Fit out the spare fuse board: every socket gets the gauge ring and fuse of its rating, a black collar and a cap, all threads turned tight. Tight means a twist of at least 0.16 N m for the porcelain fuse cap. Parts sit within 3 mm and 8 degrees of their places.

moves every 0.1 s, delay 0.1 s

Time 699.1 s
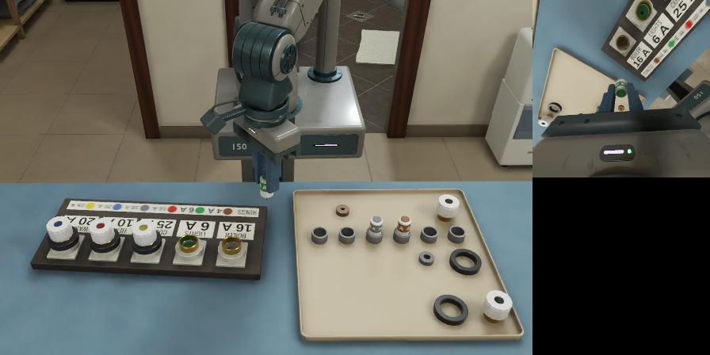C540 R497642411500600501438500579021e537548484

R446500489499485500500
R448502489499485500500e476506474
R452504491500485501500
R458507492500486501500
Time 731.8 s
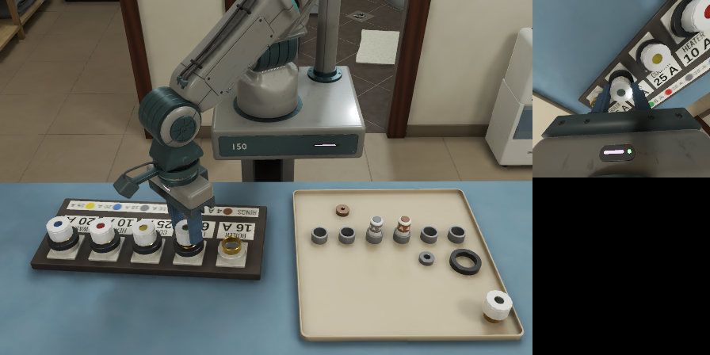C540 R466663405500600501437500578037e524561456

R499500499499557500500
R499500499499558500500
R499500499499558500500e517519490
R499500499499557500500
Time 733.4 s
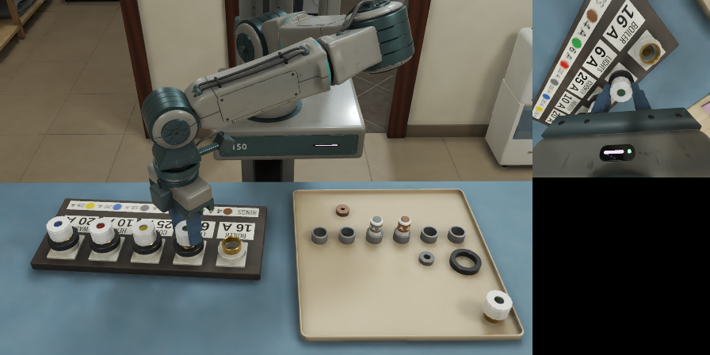C540 R466663405500600500565500424037e544592443

R500500499500500500500
hold
R500500499500500500511
hold
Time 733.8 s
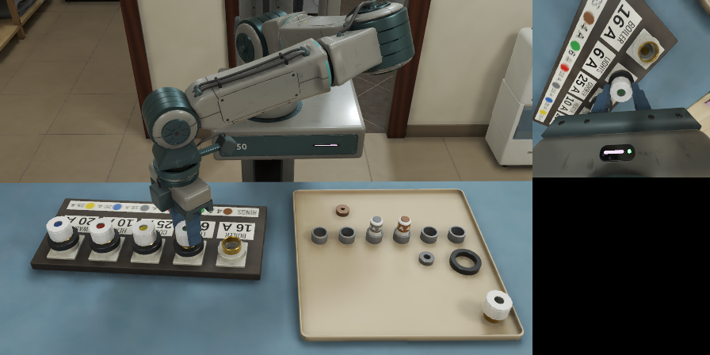C540 R466663405500600500563500422039e544592443

hold
R499500501
R499500501500496500500
R500500501500477500500
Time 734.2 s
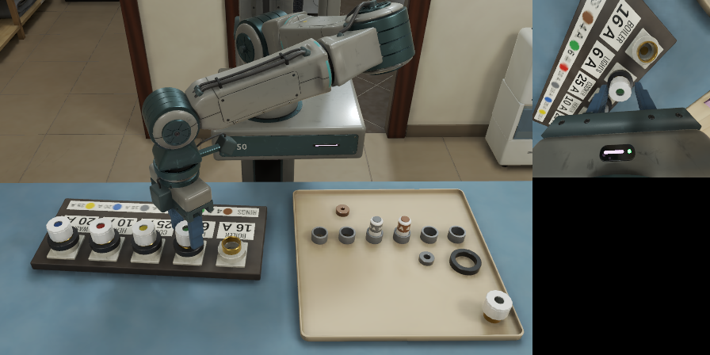C540 R466663404500600500563500422048e544592443

R500500501500456500500e495486504
R500500500500445500500
R499500500500443500500
R500499500500442500500e492481507
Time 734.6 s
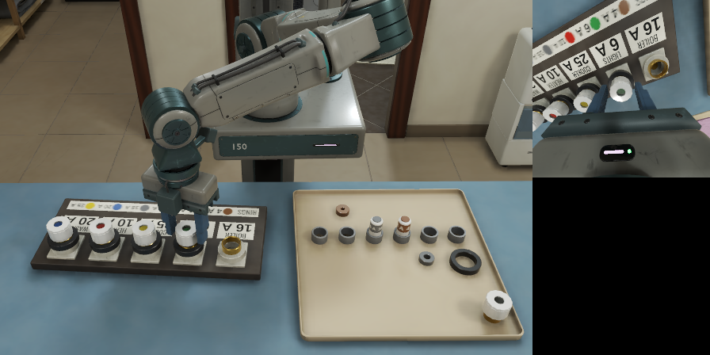C540 R466663404500600500596500471048e543587444

R500499501500442500500
R500500500500442501500
R500500500500443500500e489480508
R500500500500443500500
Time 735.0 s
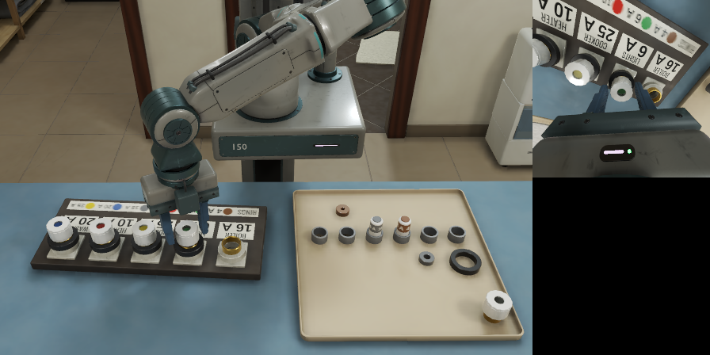C540 R466663404500600500586500550048e539579447

R500500500500442500500
R500499501500442500500e486481509
R500499501500443501500
R500500500500443501500
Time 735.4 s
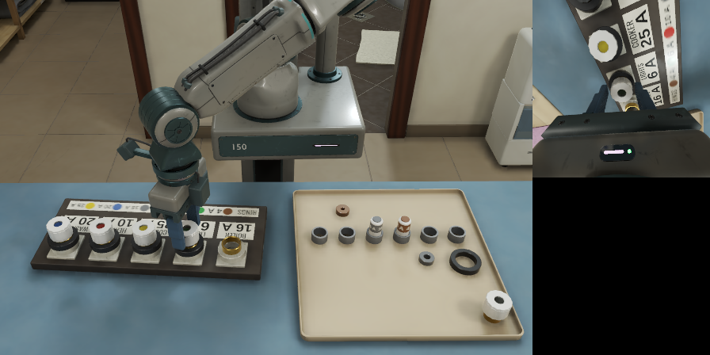C540 R466663405501600500523500597048e533571451

R499499500500442500500e483482509
R499499500501442500500
R501500500501443501500
R501500500500443501500
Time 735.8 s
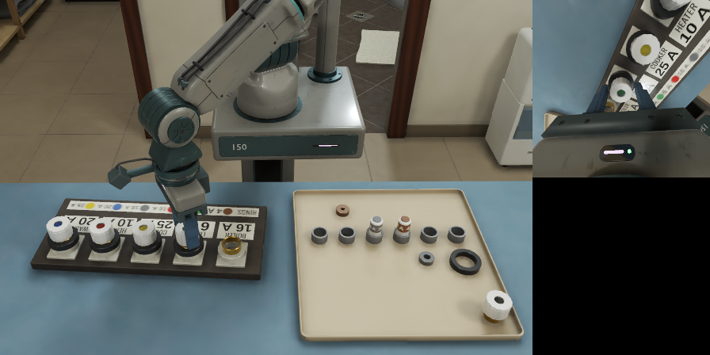C540 R466663405500600501445500584048e526564454

R500499500500443500500e481485509
R499499500500442500500
R500500500500442500500
R500500501500442500500e482489508
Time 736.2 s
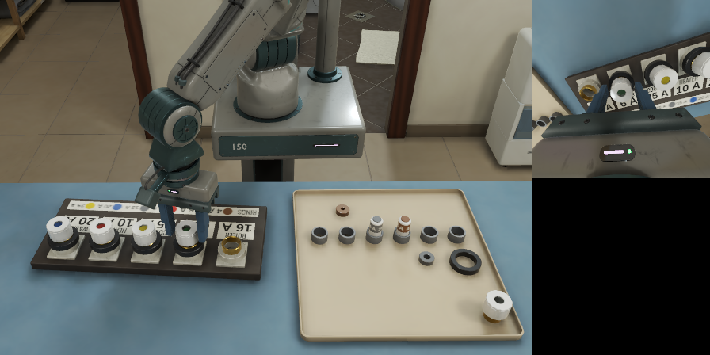C540 R466663405500600500402500518048e518557458

R500499500500443501500
R500500499500443501500
R500500500501443501500
R499499500501442500500e483494507
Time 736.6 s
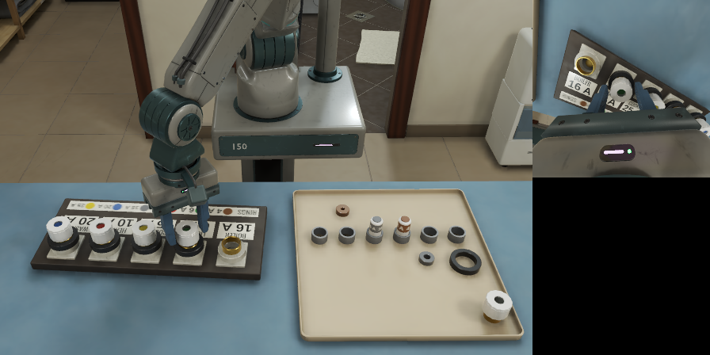C540 R466663405500600500419500441048e511553462

R501499500500442500500
R500500500500443500500
R500500501500443501500
R500500500500443501500
